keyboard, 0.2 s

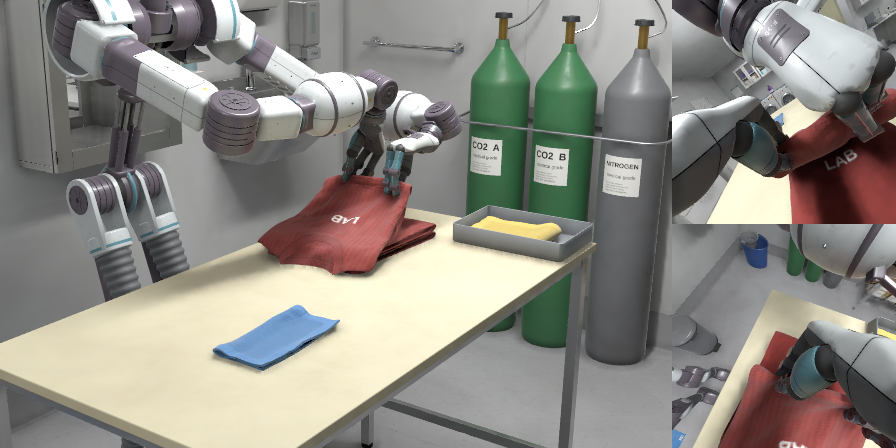R 36 609 2416, -49 85 -19, 52 46 72, 0, tips 21 44 154, 28 64 155, 6 65 155. L 144 617 2323, -27 89 -37, 53 46 72, 3, tips 21 -42 155, 32 -65 155, 5 -66 156. Base. Camera 764, 0 29 96, 100 0 0

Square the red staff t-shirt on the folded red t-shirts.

R> d8 f8 w9 k2 L> d7 f8 w9 k1 j1 x3
